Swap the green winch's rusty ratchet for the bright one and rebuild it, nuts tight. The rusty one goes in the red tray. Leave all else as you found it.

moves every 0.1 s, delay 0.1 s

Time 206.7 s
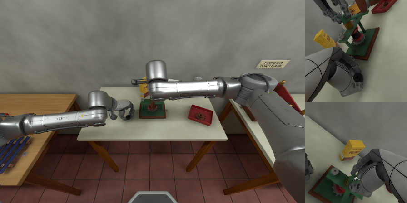C546 R498605368502600496498504600020t515531634i527567635m507567635r489547560e586561328 L463634353500600500434500425022t515470634i526432635m507433635r489454561e367575293 E500546

Rt500497500i500503500m500503500 L501486500t500487497
Rt499494500i499508500m500508500r500499503 L506476502501501500500t500487497
R501498499i499510500m500510500r500497506 L512467504500503500500t500487497
R501489499i499506500m500506500r500497507 L519460507500503500500t500487497
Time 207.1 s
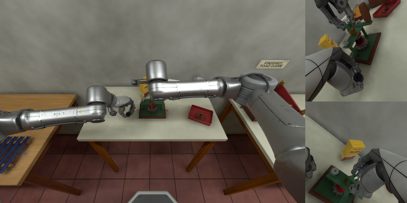C546 R498605368502600496498504600032t515526634i526575636m507574635r489546563e586561328 L465624354500600500432500427022t515470634i526432635m507433635r489454560e368570296 E500546

R503480499500499500500t500499500i500501500r500498507 L526457509500503500500t500487497
R512474496501495501500m500499500r500499505 L531458511500503500500t500487497e522477530
R524472492501490501500 L533460512500503500500t500487497
R538476487500487500500r500500502 L535462513501503500500t500487497
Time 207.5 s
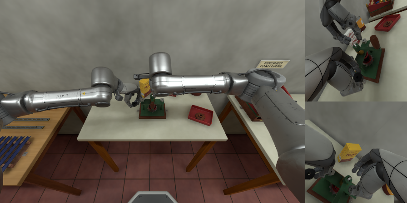C546 R503596366501600497490503599034t514525634i526576636m507576635r489543570e593556326 L477607359500600500429500430022t515470634i526432635m507433635r489454560e377560308 E500546

R548481485500487500500e554486475 L537464513501503499500t500487497
R552486484500487501500e559487467 L538468514500503499500t500487497
R553490483500487501500e558487461 L537473514500503500500t500487497
R552492483500487501500 L529488511501503500500t500487497
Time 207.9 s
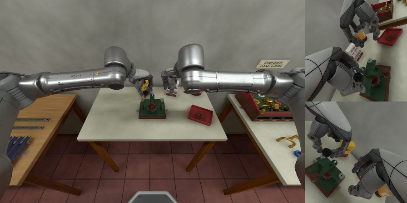C546 R524589360501600499471502596034t514525634i526576636m507576635r489543571e617550313 L493593366501600500426501433022t515470634i526432635m507433635r489454560e390553320 E500546

R552493483500487500500 L519502507501503499500t500487497
R552494483500486500500 L508509503t500485495m499507497
R549495483500487500500 L501509500t500485495
R540497486500487500500 L499505499t500485496
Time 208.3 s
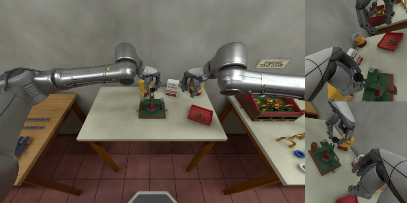C546 R546587353501600500452501588034t514525634i526576636m507576635r489543571e637542290 L498595368501600500424501435021t515469634i526431635m506433635r489454560e394555322 E500546

R529499490500488501500 L499501499t500486496i499507498
R515499495500493501500 Lt500486496
Lt500486496
R499499500 Lt500486496
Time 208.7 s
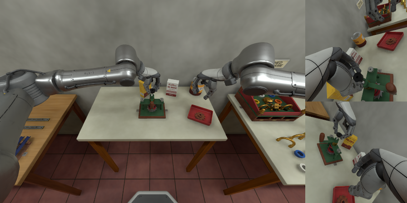C546 R554587351500600500442500582034t514525634i526576636m507576635r489543571e643538280 L498596368502600501424502435021t515470634i526432635m506433635r489454560e394556322 E500546

Lt500486496
Lt500486496
Lt500486496
R498499498 L499499498t500486496
L498499498t499486496
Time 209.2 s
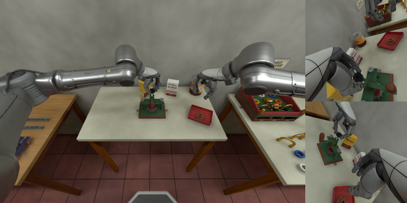C546 R554586351500600500443500582034t514525634i526576636m507576635r489543571e643538281 L498596368502600501424502435021t515470634i526432635m506433635r489454560e394556322 E500546

R498499499 Lt499486496
Lt499486496
Lt499486496
Lt499486496
L499500499t499486496
L498501499498500500500t499486496
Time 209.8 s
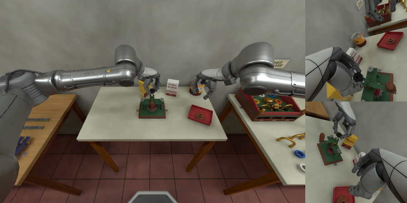C546 R553586351500600500443500582034t514525634i526576636m507576635r489543571e643538281 L498596368502600501424502435021t515470634i526432635m506433635r489454560e394556322 E500546

L498502499t499486496
L499503500t499486497
L499504499t499486497
L499505499t499486496
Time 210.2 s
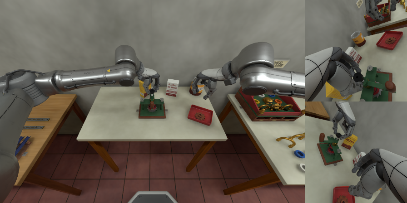C546 R554586351500600500443500582034t514525634i526576636m507576635r489543571e643538281 L497598368502600499424500435021t515470634i526432635m506433635r489454560e394557322 E500546

L499506498t499486496m500507498
L499506498t499486496
L499504499t499486496
Lt499485495i498508497m500509496
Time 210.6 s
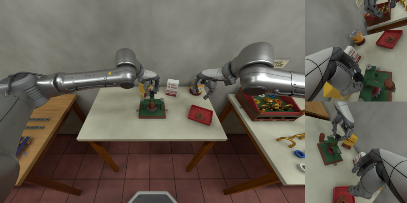C546 R553587351500600500443500582034t514525634i526576636m507576635r489543571e643538281 L497600368502600499424501435021t515469634i526431635m506432635r489454560e394558321 E500546

L499500498t499482495i498509497m500509496
Lt499483495
Lt499483495
L499500498500502499500t499491498i499505499m500505499
L499500498500505499500t500499500i500500501m500501500
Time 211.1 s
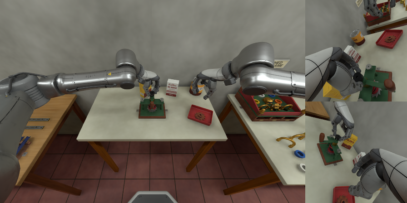C546 R554587351500600500443500582034t514525634i526576636m507576635r489543571e643538281 L497600368502600499424501435021t515469634i526431635m507432635r489454560e393558321 E500546

L499500499500505500500t500501500i500499500m500499500
hold
Lt500501499i500499499m500499499
Lt500501500m500499500
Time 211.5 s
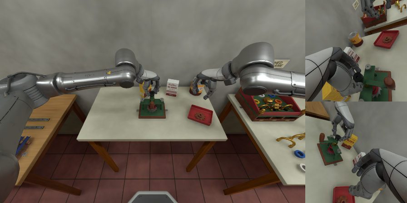C546 R554587351500600500443500582034t514525634i526576636m507576635r489543571e643538281 L497600368502600499420501439025t515471633i526429635m507431635r489454560e393558321 E500546

Lt499505500i500495500m500494500r500500501
Lt499508500i500491500m500487500r500502505
L496498495500499501500t499507500r500503507
L489498488501496502500m500494500r500502507
L491498481502495502500r500501506
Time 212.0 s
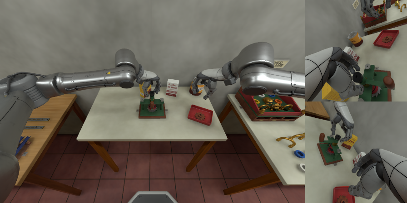C546 R553587351500600500443500582034t514525634i526576636m507576635r489543571e643538281 L496600367501600499421500438043t514478634i526421635m507419635r489456566e392558320 E500546

L500499476i500499501
L496500471i499503500m501507499r500500502e492500495
L478500468i500501500m501514498
L461500482m499519498
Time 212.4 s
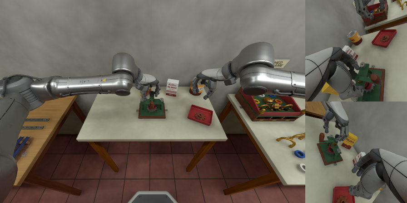C546 R553587350500600500443500582034t514525634i526576636m507576635r489543571e642538280 L494600357500600501423500436050t514479634i525419635m509407637r489457571e385558316 E500546

L456500511m498516497
L474501534m499502500
L502501547m500496500
L525499531m500495501
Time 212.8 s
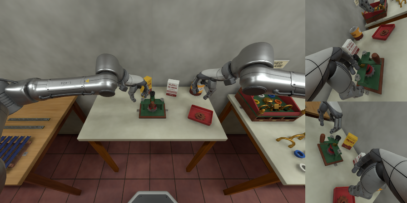C546 R554586351500600500443500582034t514525634i526576636m507576635r489543571e644539281 L482601364500600500424500436041t514480634i526420635m507424634r489457571e383556315 E500546

L536499497
L533498474
L526499465i502498500
L508499463i502510500e498504498
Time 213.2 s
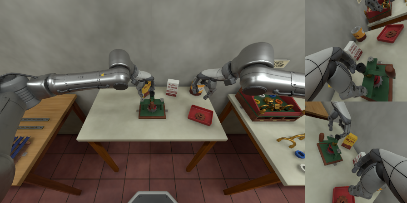C546 R554587350500600500443500582034t514525634i526576636m507576635r489543571e643538279 L494600364500600501424500434051t514479634i524410636m506414636r489457571e391558319 E500546

L480500463i501508500m501511499e475499484
L461501481i501502500m500517498e464493477
R496499500500499499500 L455501511m498516497e471490480
L473501534i500499500m500503499
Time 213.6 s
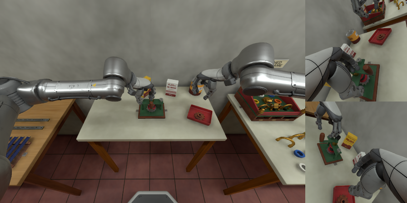C546 R553586351500600500442500582034t514525634i526576636m507576635r489543571e642539282 L485600356500600501424501436043t514480634i526421635m507421635r489457571e379556313 E500546

L502500546499500500500m500498500
L525499531m500496501
L537499497
L534498473
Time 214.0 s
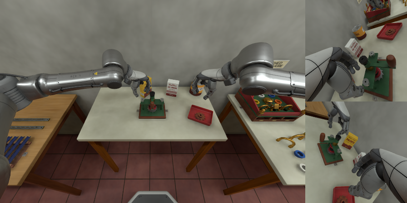C546 R554587351500600500442500581034t514525634i526576636m507576635r489543571e643538281 L487601369500600499424499436043t514479634i526420635m507420635r489457571e387556318 E500546

L526499465i502499500
L506499464i502511499
L479500464i500506499m501511498
L461501481i500501500m500517498
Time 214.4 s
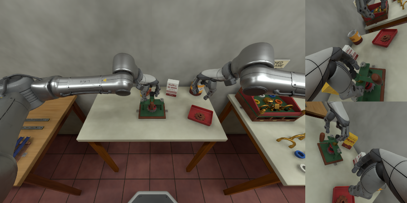C546 R553587350500600500442500581034t514525634i526576636m507576635r489543571e642538280 L494601357500600500423500436050t514479634i525420635m508407637r489457571e386559316 E500546

L455501511m498516497
L473501534m500503499e491489495
L502500545m500498500e516491514
L525499530m500496501e528499521
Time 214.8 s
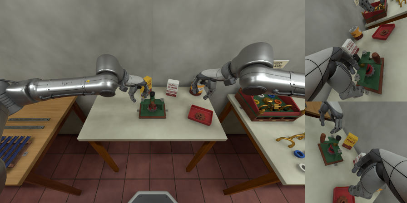C546 R554587351501600500442500581034t514525634i526576636m507576635r489543571e644539281 L482601364500600500424500436042t514479634i525420635m507423634r489457571e383555315 E500546

L537498497
L535498482
L529498490i502499500
L519498499i503507499
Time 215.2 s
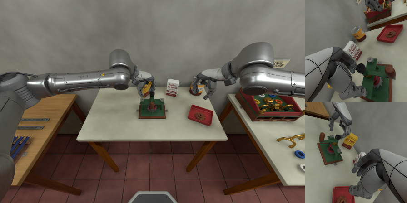C546 R554587350501600500442501581034t514525634i526576636m507576635r489543571e643538280 L494601366500600500424500435046t514479634i524415636m507420635r489457571e393557320 E500546

L508498502
Li501500500
hold
Li500499500
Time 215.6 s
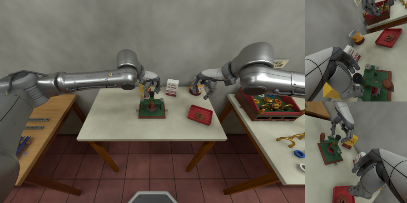C546 R554587351500600500442500581034t514525634i526576636m507576635r489543571e643538281 L498601368500600500424500435043t514479634i526420635m507420635r489457571e394557322 E500546

hold
L499499498
L492499493
L487499488
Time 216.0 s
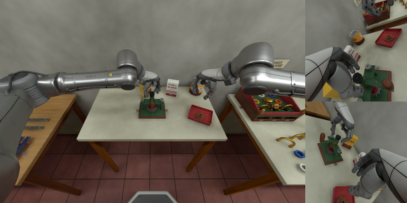C546 R554587351500600500442500581034t514525634i526576636m507576635r489543571e643538281 L497601367500600500424500436044t514479634i526419635m507420635r489457571e393557321 E500546

L494499481
L501499475
L489500469m501509499
L469500472m500514498
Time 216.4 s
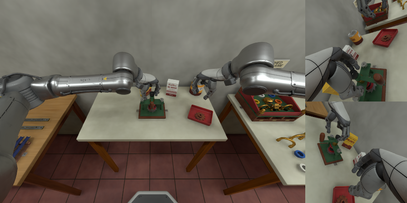C546 R554587350500600500442500581034t514525634i526576636m507576635r489543571e642538280 L495600359500600501423501436050t514479634i526419635m507407637r489457571e388558318 E500546

L457500496m498518497
L461501524m498511498
L487501542m499500500
L513499543m500496501
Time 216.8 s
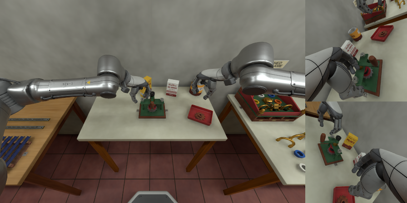C546 R554586351501600500442500581034t514525634i526576636m507576635r489543571e643539281 L481601362500600500424500436042t514480634i526419635m507425634r489457571e381556314 E500546

L531498515m500495501e528500520
L537498482e524505515
L530498466e516508509
L521499460i503507500e509509504
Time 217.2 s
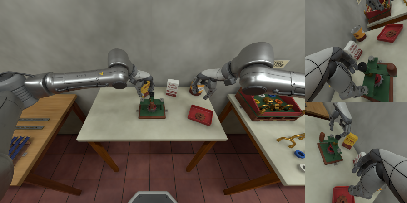C546 R554587350500600500442500581034t514525634i526576636m507576635r489543571e643538280 L493601365500600500424500435049t514479634i524410635m506418635r489457571e390557319 E500546

L496500462i501510500m501508499e488504492
L473501471i500502500m501514498
L459501497m500513497
L459500524m500503499
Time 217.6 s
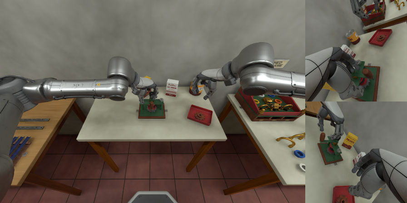C546 R553587351500600500442500581034t514525634i526576636m507576635r489543571e642539281 L489601354500600501424500436043t514479634i526421635m507420635r489457571e381557314 E500546

L480500540m500498500
L503499543m500497501
L521499529m500498501
L528498509
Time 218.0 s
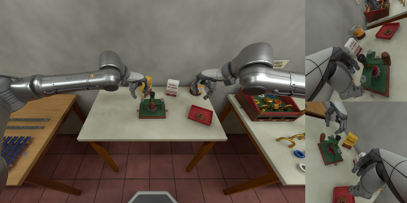C546 R554587351500600500442500581034t514525634i526576636m507576635r489543571e643539281 L483601370500600499424500436043t514479634i526420635m507420635r489457571e385555316 E500546

L526498487
L520499473
L518500466
L514500464i501509500e502504501
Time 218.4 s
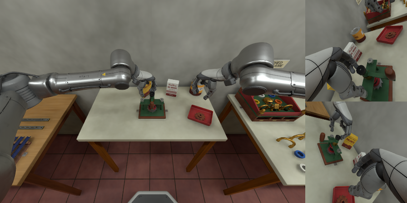C546 R554587350500600500442500581034t514525634i526576636m507576635r489543571e643538280 L493601365500600501424500435049t514479634i525411636m506418636r489457571e390558319 E500546

L498500461i501511500m502505499
L479500463i499509499m507515498
L462500490i500501500m505528497
L456501519i500498500m501540495
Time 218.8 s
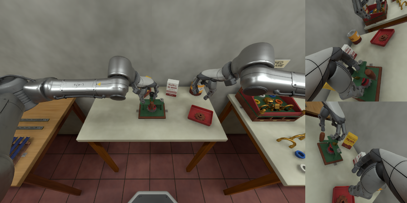C546 R553587350500600500442500581034t514525634i526576636m507576635r489543571e642538280 L489600353500600501423501436052t514479634i526423635m509400637r489457571e381557313 E500546

L474501540m499515496
R499501502 L501501545m499498501
L522500530m499492503
L529498509m499493502
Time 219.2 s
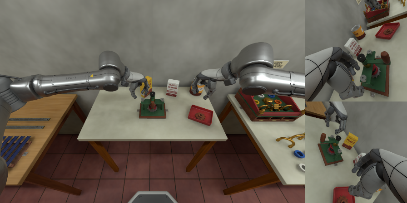C546 R554587351501600500442501581034t514525634i526576636m507576635r489543571e643539281 L484601370500600499424500436041t514479634i526420635m507425634r489457571e386555316 E500546

L526498487
L521498473
L518499466
L518500461e504505502
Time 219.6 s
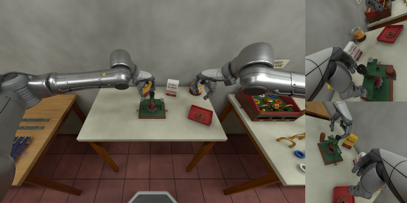C546 R554587350501600500442501581034t514525634i526576636m507576635r489543571e643538280 L493601365499600501425500434048t514479634i522410636m506420635r489457571e391557319 E500546

L501500458i504513499e489502493
L480500462i501513499m505512499e474499483
L467500485i500505499m510528497
L464500511i499499500m513544498
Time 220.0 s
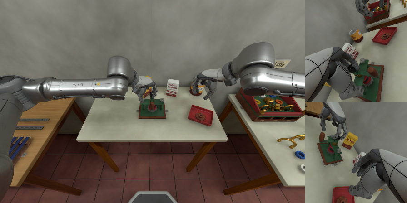C546 R553587350500600500442500581034t514525634i526576636m507576635r489543571e643538279 L488601355500600501426501433063t514480634i526422635m495378634r489457571e382556313 E500546

L476500530m509554497
L494500538i500497501m502555492
L516500530m500506499
L529501513m499491503
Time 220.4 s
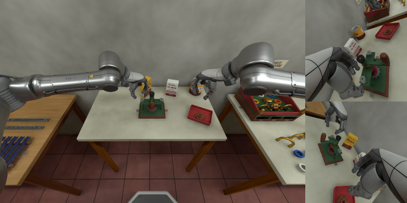C546 R554586351501600500442500581034t514525634i526576636m507576635r489543571e643539282 L483601370500600500424500435036t514480634i526420635m508434630r489457571e386555317 E500546

L529500491m499486505
L524498476m499492503
L519498469m500496501
L519499469500500499500i502504499
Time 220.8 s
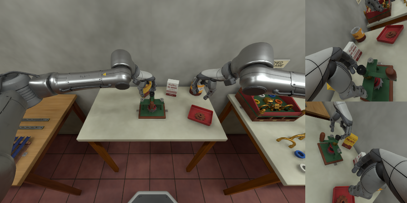C546 R554587350500600500442500581034t514525634i526576636m507576635r489543571e643538280 L494601366500600500424500435046t514479634i524413636m506420636r489457571e391557319 E500546

L517499484500494499500i501507499
L514499500500487499500m503509498e516505508
L502499515500483500500i500501500m501507498
L492499520500479500500i500499501m500502500
